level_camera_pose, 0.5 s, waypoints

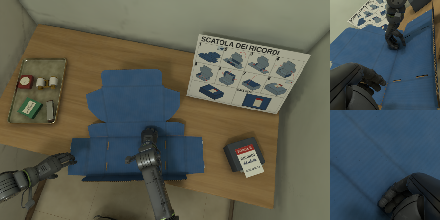R -87 968 205, -1 100 6, -6 -6 100, 27, tips 13 19 105, 18 59 105, 4 60 106, -10 60 102, -23 61 92. L -386 873 77, 13 99 11, -76 17 -63, 75, tips 12 4 104, 18 -83 105, 3 -83 105, -11 -83 103, -23 -82 89. Base. Camera 1769, -1 94 33, 100 1 0
R478742301499600506494494600027t500500500i500500500m500500500r500500500l500500500 L404718269513599511424517437075t500500500i500500500m500500500r500500500l500500500 B500500500

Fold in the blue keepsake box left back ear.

R477742293499600503486497599070t500479500i500522500m500521500r500522500l500520497 L401728307507600505417508444075i500501500m500499500r500501500l500499499
